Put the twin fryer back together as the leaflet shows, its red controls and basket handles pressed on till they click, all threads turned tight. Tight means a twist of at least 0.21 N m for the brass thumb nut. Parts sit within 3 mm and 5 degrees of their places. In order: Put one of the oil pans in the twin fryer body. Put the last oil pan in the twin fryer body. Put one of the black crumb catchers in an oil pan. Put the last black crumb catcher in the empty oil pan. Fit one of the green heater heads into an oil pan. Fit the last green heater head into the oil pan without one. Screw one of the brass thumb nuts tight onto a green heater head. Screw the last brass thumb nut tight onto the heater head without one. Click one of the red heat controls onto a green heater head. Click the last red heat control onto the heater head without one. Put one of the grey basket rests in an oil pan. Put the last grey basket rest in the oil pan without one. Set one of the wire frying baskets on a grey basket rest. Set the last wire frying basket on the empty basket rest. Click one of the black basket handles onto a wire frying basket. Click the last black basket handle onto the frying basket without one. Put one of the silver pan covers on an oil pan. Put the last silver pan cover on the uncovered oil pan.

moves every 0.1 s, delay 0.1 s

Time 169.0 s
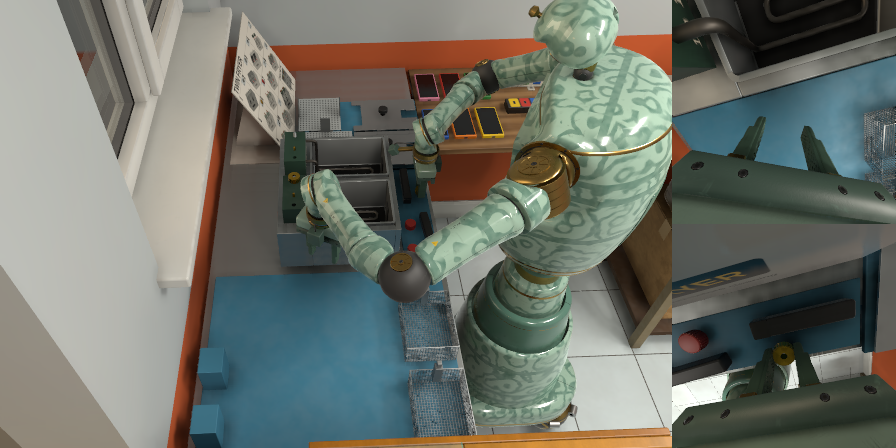C548 R560799546500600500496500600027e607743602 L494775470500600500590500456050e532713408

R500490500
hold
L501499500
hold
R501498500
R499492502500498500500
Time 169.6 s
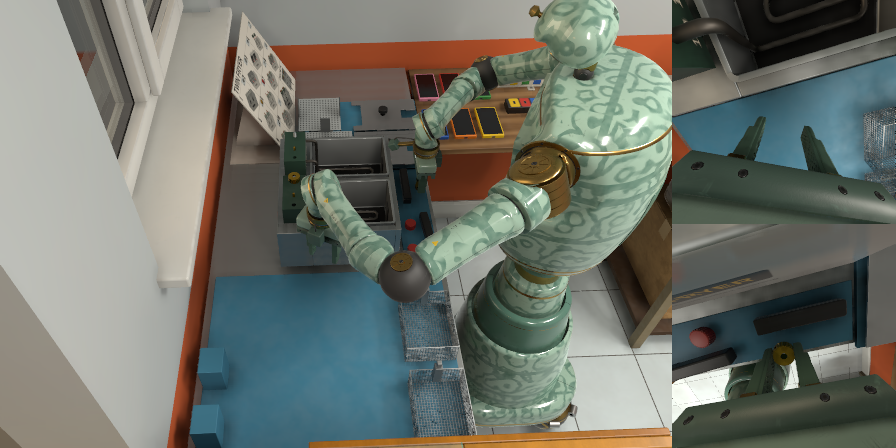C548 R560796546500600500496500600027e606741603 L494775470500600500590500456050e532713408

R497485505500495500500
R492476512500489500500
R487469520500483500500
R483464526500478500500
R481461530500475500500e497478512
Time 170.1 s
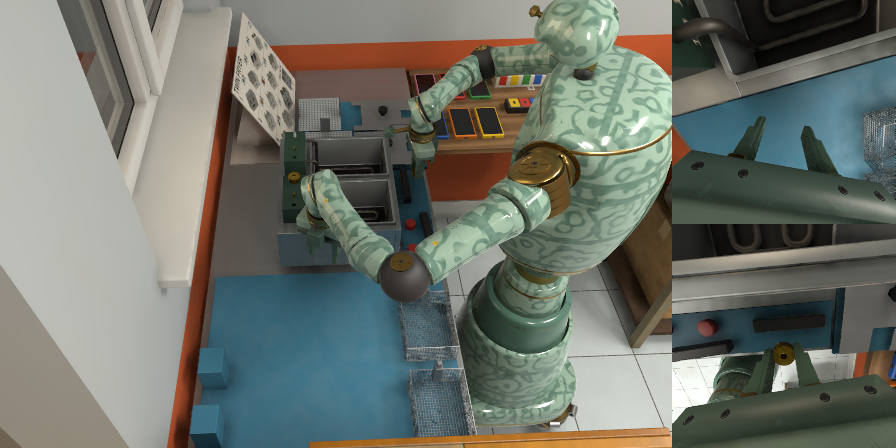C548 R556785552500600500478500597027e604735606 L494775470500600500590500456050e533713408

R480460531500473500500e496479510
R479461532500472500500e496479508
R478464534501471500500e496481505
R476467536501469500500
R475472539501466500500
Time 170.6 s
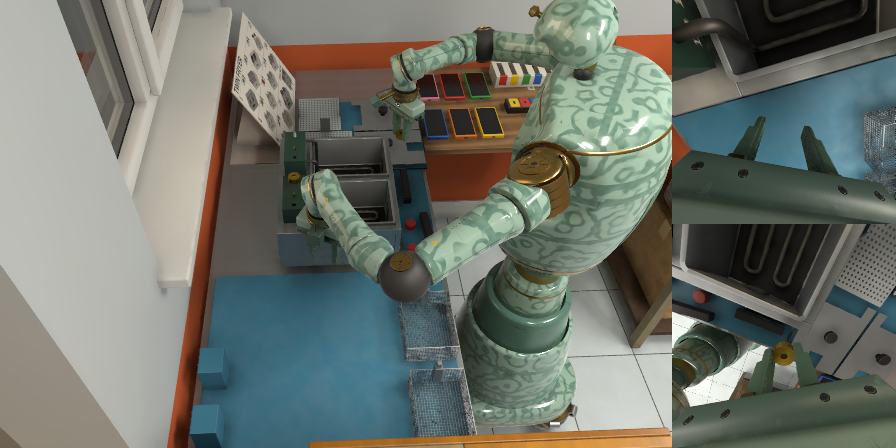C548 R545766569501600500434501575027e602724611 L494775470500600500590500456050e532713408

R474476540500465500500
R473477541500464501500
R473477541501465501500e488495490
R475479537501468501500
R479483532501472501500
